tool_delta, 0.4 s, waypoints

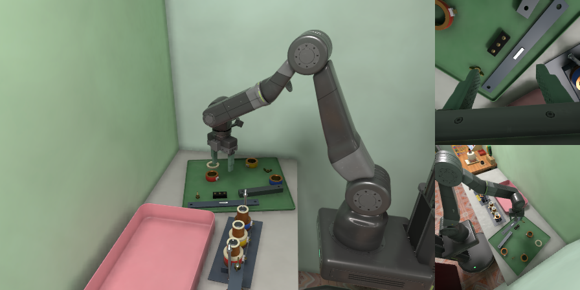R 3 626 1005, 0 100 -1, 72 0 -70, 72. Base. Camera 795, -1 48 88, 100 3 0

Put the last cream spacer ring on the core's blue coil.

R582385537501500489500
